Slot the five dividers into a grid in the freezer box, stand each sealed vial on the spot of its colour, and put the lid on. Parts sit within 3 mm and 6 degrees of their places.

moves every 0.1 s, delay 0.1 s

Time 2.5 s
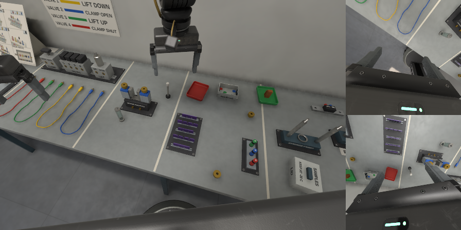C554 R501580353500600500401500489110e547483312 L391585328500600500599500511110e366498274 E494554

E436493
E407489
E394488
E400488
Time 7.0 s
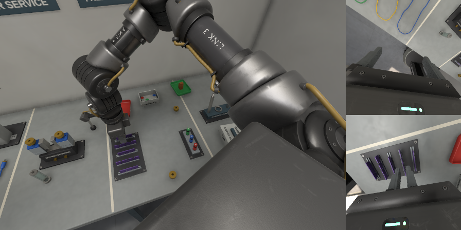C550 R451631331500600500469500595016e495523353 L357586250500600500577500564110e366500191 E460550

R499519499
R499514499
R500508500
R501503500
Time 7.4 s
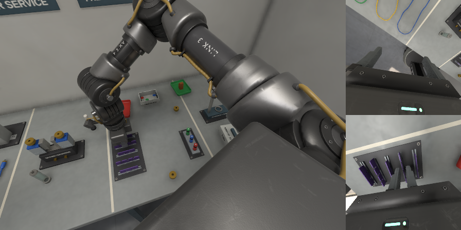C550 R451639331500600500468500595016e492529354 L357587250500600500577500564110e366500191 E460550

hold
hold
R500499500500500500484
hold
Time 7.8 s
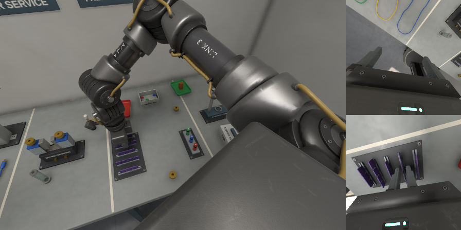C550 R451639331500600500468500595016e492530354 L357587250500600500577500564110e366500191 E460550

R500500500
hold
R500499500
R500490500
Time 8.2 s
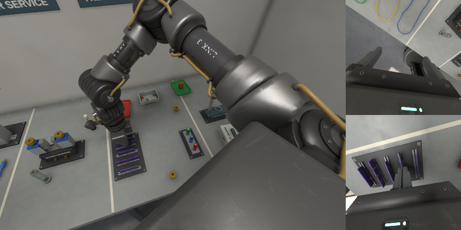C550 R451639331500600500468500595001e492530354 L357587250500600500577500564110e366500191 E460550

R501479502
R503466511
R506460521
R510466536
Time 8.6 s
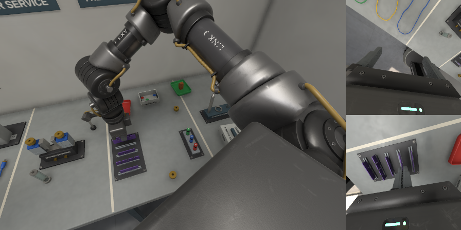C550 R452629334500600500468500595001e496524354 L357587250500600500577500564110e366500191 E460550

R512478547e533492515
R514489553e532505518
R514496555500500500500e529508516
R514499556e525512514
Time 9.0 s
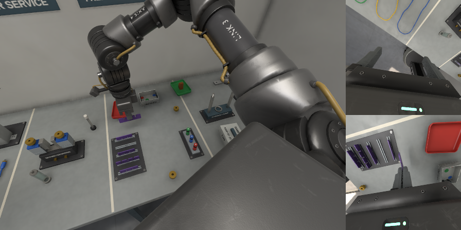C550 R457621353500600500468500595001e508519359 L357587250500600500577500564110e366500191 E460550

R514500555e520513512
R515501555e517516511
R514501555e512514508
R514504555e506516506
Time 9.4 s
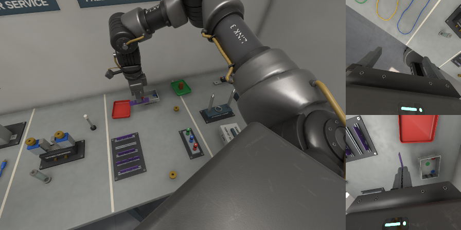C550 R463621377500600499468501595001e517525365 L357586250500600500577500564110e366500191 E460550

R513507554e501517504
R511516543
R508522531
R504521515e497521503
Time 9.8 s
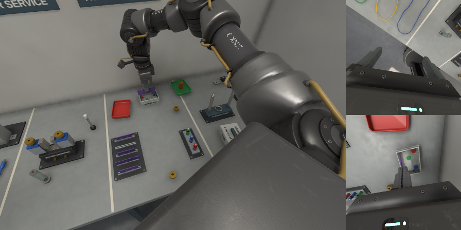C550 R468625397500600499468501595001e518532367 L357586250500600500577500564110e366500191 E460550

R501515505e500518503
R500508500e502510502
Re500501500
hold
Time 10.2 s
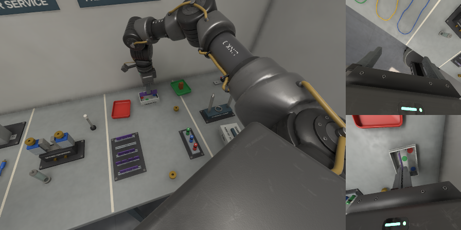C550 R468631399500600500468500595001e517539368 L357586250500600500577500564110e366500191 E460550

hold
hold
hold
R500501498
R500502496
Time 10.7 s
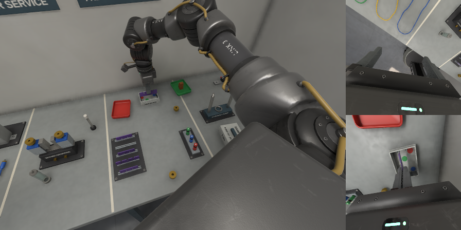C550 R468630399500600500468500595001e517538367 L357586250500600500577500564110e366500191 E460550

R500504497
R500506499
R500511500
R500516500
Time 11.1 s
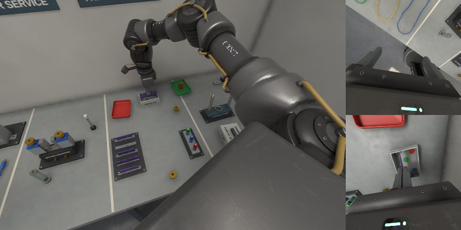C550 R468633398500600500468500595001e517539368 L357586250500600500577500564110e366500191 E460550

R500517500
R500515500
R500508500
hold
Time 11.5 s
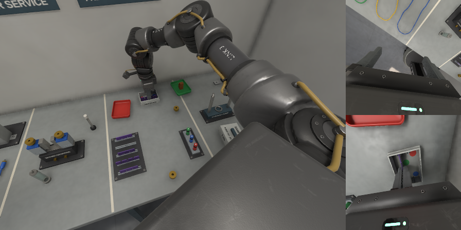C550 R468639398500600500468500595001e516543368 L357586250500600500577500564110e366500191 E460550

hold
hold
hold
R500500500500500500515
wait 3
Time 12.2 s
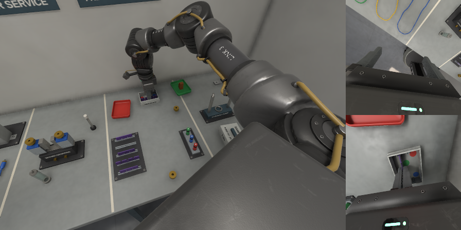C550 R468639398500600500468500595007e516544368 L357586250500600500577500564110e366500191 E460550

hold
hold
R500495499
R500486499
R499476493
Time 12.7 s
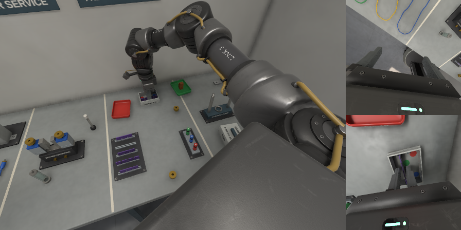C550 R468639398500600500468500595016e516543368 L357586250500600500577500564110e366500191 E460550

R498468482
R496469468
R494477456
R494488449
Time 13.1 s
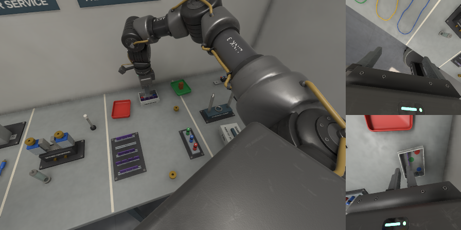C550 R467627391500600500468500595016e520535368 L357586250500600500577500564110e366500191 E460550

R493496448
R492499447
R492500446
R492500445
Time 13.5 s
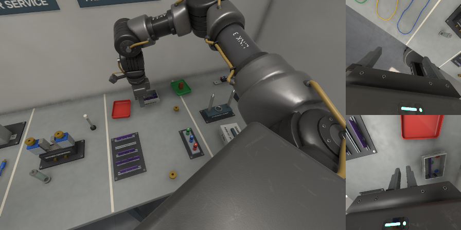C550 R464624370500600501468499595016e521532368 L357586250500600500577500564110e366500191 E460550

R493500447e483497494
R493500447e477490490
R493500447e474489488
R492501446e471494487
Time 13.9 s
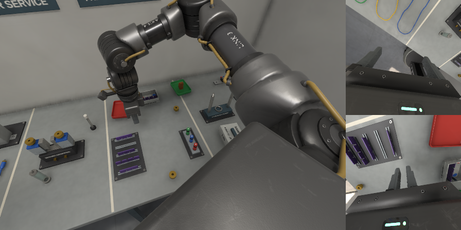C550 R461624347500600501468499595016e514531365 L357586250500600500577500564110e366500191 E460550

R492503446
R493508449
R494516451
R495524462
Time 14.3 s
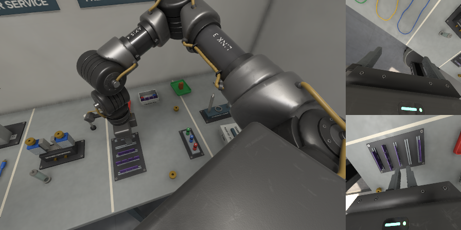C550 R458626325500600501468500595016e501530359 L357586250500600500577500564110e366500191 E460550

R496529478
R499527492
R500519499
R501510500
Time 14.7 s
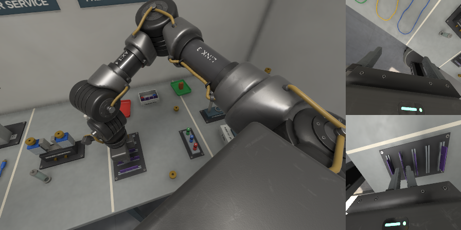C550 R456636314500600500468500595016e491540355 L357587250500600500577500564110e366500191 E460550

R500504500
R500501500
hold
hold
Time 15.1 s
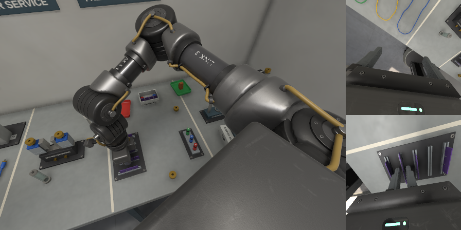C550 R456639314500600500468500595016e491542355 L357586250500600500577500564110e366500191 E460550

hold
R500499500500500500484
hold
R500500500
hold
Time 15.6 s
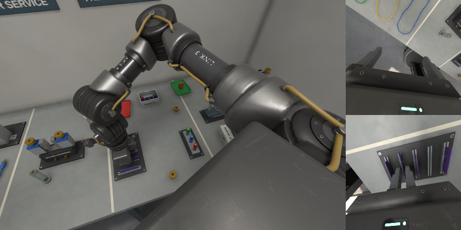C550 R456639314500600500468500595005e491542355 L357586250500600500577500564110e366500191 E460550

R501495500
R501486500
R501474505
R502463514e516469505
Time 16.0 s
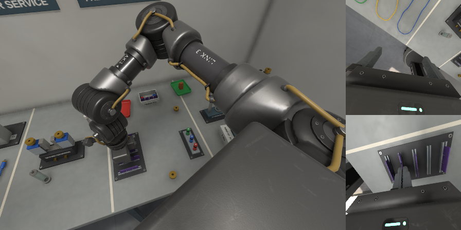C550 R457637314500600500468500595001e491540355 L357586250500600500577500564110e366500191 E460550

R503462527e526468510
R505471540e532476513
R506483550e535486515
R506492555e534494515
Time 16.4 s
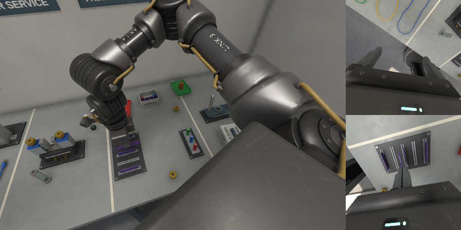C550 R458623324500600500468500595001e501529359 L357587250500600500577500564110e366500191 E460550

R506497555e530499513
R507500555e525500510
R506500555
R506500554
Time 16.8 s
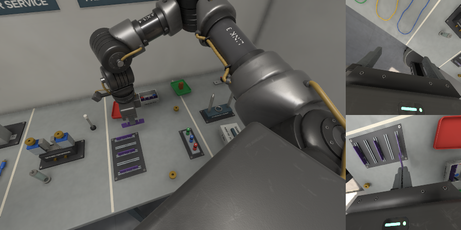C550 R460620347500600499468501595001e514527364 L357586250500600500577500564110e366500191 E460550

R506500554
R506500555
R507500555
R506500554
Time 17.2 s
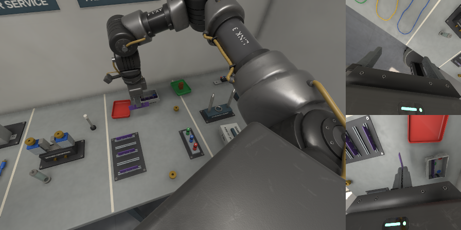C550 R463620370500600499468501595001e519528366 L357586250500600500577500564110e366500191 E460550

R506502554
R506506554
R505512547
R504520535
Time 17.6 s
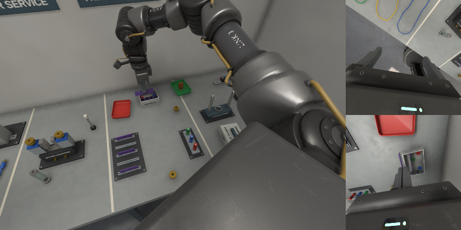C550 R465621393500600499468501595001e517531366 L357586250500600500577500564110e366500191 E460550

R502522520e489523500
R501518509
R500511502
hold
